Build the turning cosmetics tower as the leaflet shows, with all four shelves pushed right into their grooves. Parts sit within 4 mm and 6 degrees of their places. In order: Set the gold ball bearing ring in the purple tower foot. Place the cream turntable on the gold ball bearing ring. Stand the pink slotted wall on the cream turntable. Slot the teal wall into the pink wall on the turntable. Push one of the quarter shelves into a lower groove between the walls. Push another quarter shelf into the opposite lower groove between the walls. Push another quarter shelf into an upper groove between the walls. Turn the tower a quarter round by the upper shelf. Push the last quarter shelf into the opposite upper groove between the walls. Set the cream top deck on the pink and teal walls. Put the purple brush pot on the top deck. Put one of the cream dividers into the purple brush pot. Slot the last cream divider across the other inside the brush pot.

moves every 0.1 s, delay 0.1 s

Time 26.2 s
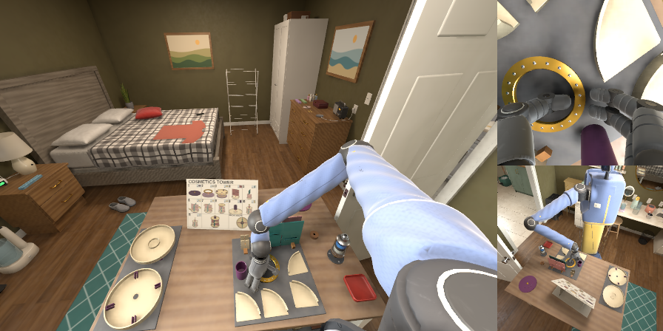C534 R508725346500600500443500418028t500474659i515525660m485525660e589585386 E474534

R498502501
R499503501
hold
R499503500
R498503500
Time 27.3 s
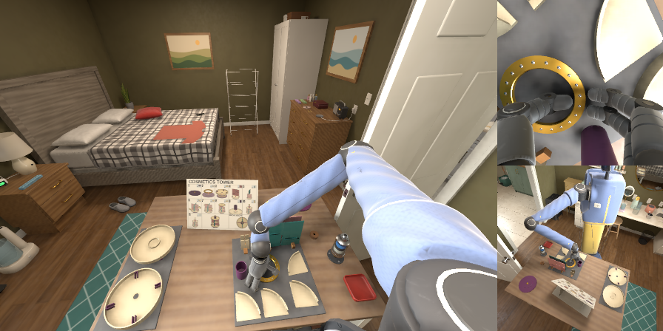C534 R508726347500600500443500418020t500477658i515520660m485520660e589585387 E474534

Rt500503500i500495500m500495500
Rt500503500i500495500m500495500
Rt500503500i500496500m500495500
Rt500499500i500501500m500500501
Rt500505497i500496498m500496498
Rt500512493i500491495m500491495
Rt500516491i500487493m500487493
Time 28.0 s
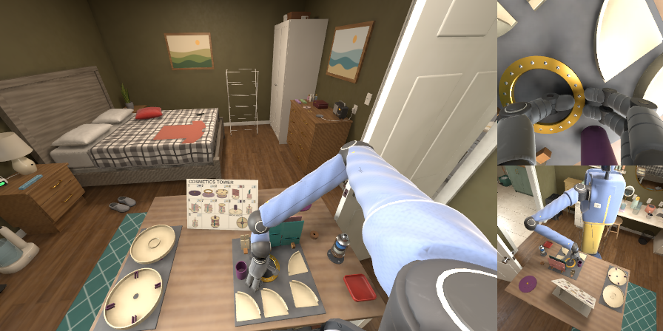C534 R508726347500600500443500418013t500480658i515515660m485515660e589585386 E474534

hold
Rt500516491i500486493m500486493
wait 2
R498492500
R498482501
R498475501
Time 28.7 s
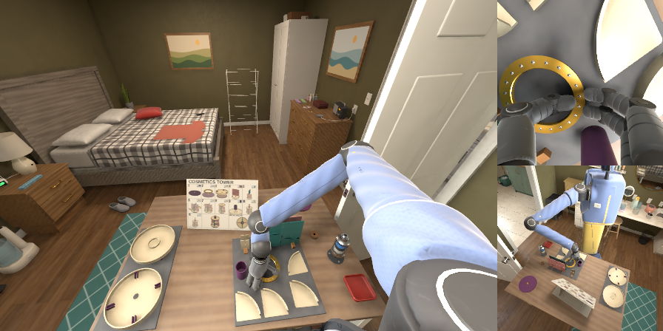C534 R508723346500600500443500418010t500482658i515514659m485515660e590583386 E474534

R498471501500500500500
R498463502e526474494
R499456502e527468494
R500445503e529462492
R500438504e534460490
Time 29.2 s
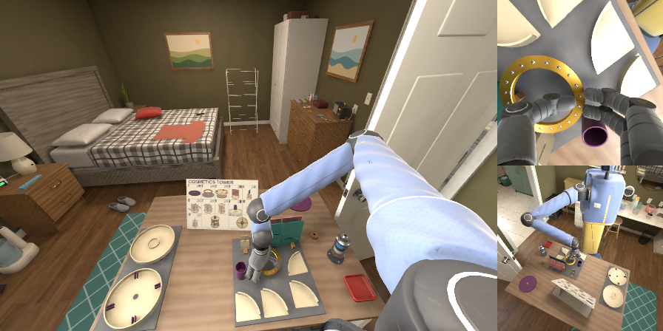C534 R509704347499600500443499418010t500482658i515514660m485515660e594569386 E474534

R501434508e537459486
R504435512
R511440522e553462474
R517447534e561468467
R524461547e564479462
